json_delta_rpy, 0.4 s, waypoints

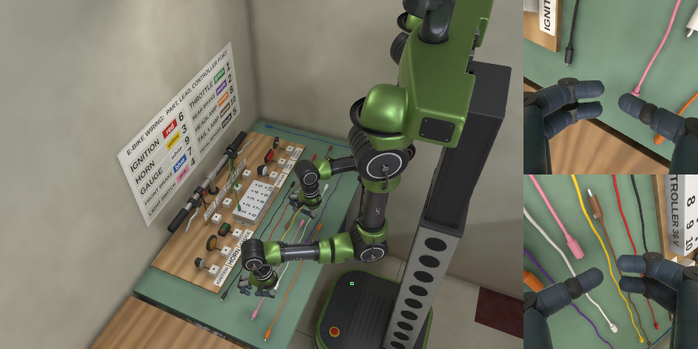R 377 -8 67, 43 -15 -89, 85 -26 46, 13, tips 0 -16 130, 12 14 131, -12 15 131. L 387 391 66, 38 9 -92, -90 -18 -39, 13, tips 0 16 130, 12 -15 130, -12 -15 131. Base. Camera -37 996 1390, 34 -61 -72, -90 -43 -7

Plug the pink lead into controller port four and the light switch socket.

{"right": {"position": {"x": -16.5, "y": 7.9, "z": -31.9}, "rotation": {"roll": -11.0, "pitch": 9.4, "yaw": 8.3}, "thumb": {"thumb_x": 0.0, "thumb_y": 0.4, "thumb_z": -0.1}, "index": {"index_x": 0.0, "index_y": -0.3, "index_z": -0.1}, "middle": {"middle_x": 0.0, "middle_y": -0.4, "middle_z": 0.2}}, "left": {"position": {"x": -14.0, "y": 28.0, "z": -33.0}, "rotation": {"roll": 12.3, "pitch": 10.3, "yaw": -9.4}, "thumb": {"thumb_x": 0.0, "thumb_y": 0.0, "thumb_z": 0.4}, "index": {"index_x": 0.0, "index_y": -0.5, "index_z": 0.5}, "middle": {"middle_x": 0.0, "middle_y": -0.4, "middle_z": -0.1}}}
